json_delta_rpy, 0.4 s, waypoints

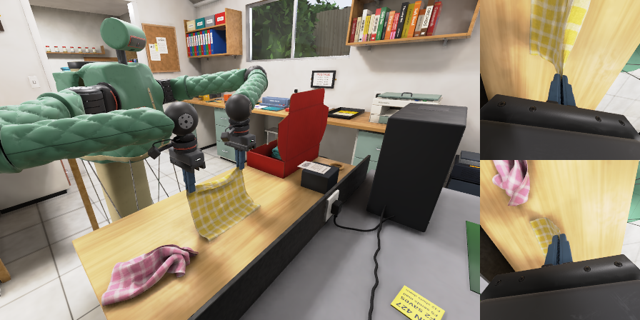R 638 -368 138, 0 0 -100, -93 36 0, 2. L 719 -166 136, 1 0 -100, -93 36 0, 2. Base. Camera 1003 -838 468, -36 85 -39, 92 38 -2

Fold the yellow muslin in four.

{"right": {"position": {"x": -51.6, "y": 19.8, "z": -23.4}, "rotation": {"roll": 0.1, "pitch": 0.1, "yaw": -0.1}, "grip": 0.03}, "left": {"position": {"x": -51.9, "y": 20.1, "z": -23.3}, "rotation": {"roll": 0.0, "pitch": 0.2, "yaw": 0.0}, "grip": 0.03}}
